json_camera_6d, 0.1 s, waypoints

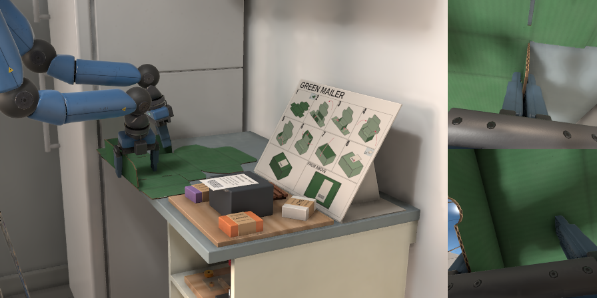R -252 57 1643, -9 83 55, 90 -16 40, 94. L -187 -21 1832, 21 91 36, -40 -25 88, 8. Base. Camera 1350, 0 -96 -27
{"right": {"position": [-0.252, 0.057, 1.643], "rotation": [-0.416, -0.535, 0.735, 0.904, -0.159, 0.396], "gripper": 0.094}, "left": {"position": [-0.187, -0.021, 1.832], "rotation": [-0.891, 0.330, -0.310, -0.399, -0.250, 0.882], "gripper": 0.008}, "base": [0.000, 0.000, 0.000]}

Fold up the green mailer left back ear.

{"right": {"position": [-0.277, 0.070, 1.638], "rotation": [-0.430, -0.542, 0.722, 0.888, -0.109, 0.447], "gripper": 0.092}, "left": {"position": [-0.195, -0.016, 1.828], "rotation": [-0.896, 0.313, -0.314, -0.395, -0.239, 0.887], "gripper": 0.000}, "base": [0.000, -0.001, 0.000]}
